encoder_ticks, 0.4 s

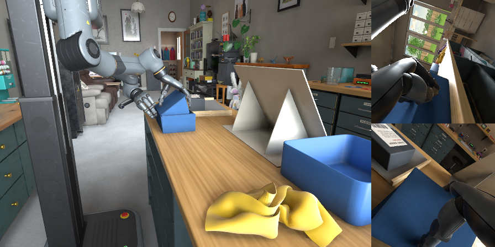R joints 0 24 -58 108 -19 -71 67, 405 -41 897, -4 0 -100, 100 -2 -4, 96, tips 17 -13 121, 28 98 125, 6 107 125, -18 107 121. L joints -21 23 -40 105 90 -27 -126, 308 -52 854, 55 -46 -70, 10 87 -49, 0, tips 16 -45 122, 24 -51 125, 6 -47 123, -14 -43 57. Torso joints 842. Base. Camera 194 -1040 1096, 25 93 -27, 97 -26 -1
2045,2326,1390,3273,1830,1244,2811,96,17,-13,121,28,98,125,6,107,125,-18,107,121,1812,2306,1589,3247,3071,1736,615,0,16,-45,122,24,-51,125,6,-47,123,-14,-43,57,842,0,0,2048

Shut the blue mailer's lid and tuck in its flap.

2111,2281,1459,3277,2048,1097,2697,94,17,-11,123,28,95,126,6,107,125,-18,107,121,1812,2307,1589,3247,3071,1736,615,0,22,-76,104,22,-31,115,6,-34,114,-13,-42,57,842,0,0,2048
